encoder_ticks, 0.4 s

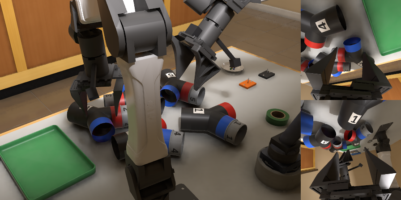R joints 53 6 100 36 65 -26, 265 63 145, -1 70 -72, -100 3 4, 75. L joints 4 7 104 68 84 -31, 328 285 90, 1 -10 -99, 58 81 -8, 75. Camera -314 537 545, 72 -45 -53, -53 -85 0
2651,2118,3188,2459,2787,1754,75,2097,2126,3231,2823,3007,1698,75

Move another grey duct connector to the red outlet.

2651,2118,3188,2459,2787,1754,75,2172,2005,3347,2826,3020,1448,75
